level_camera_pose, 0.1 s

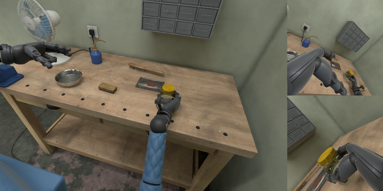R 140 485 588, -23 18 96, 97 -1 24, 60, tips 17 9 124, 27 85 125, 6 87 124, -16 88 121. L -297 260 505, 94 30 -14, -13 -2 -99, 96, tips 17 13 122, 29 -106 124, 6 -107 125, -13 -40 67. Camera 544, 3 64 77, 100 -5 0
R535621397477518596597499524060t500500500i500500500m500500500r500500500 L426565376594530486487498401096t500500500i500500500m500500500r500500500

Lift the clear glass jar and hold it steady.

R535621397477518596597499524045t502535493i499482498m500488499r500494500 Lt500497501i500502501m500503500
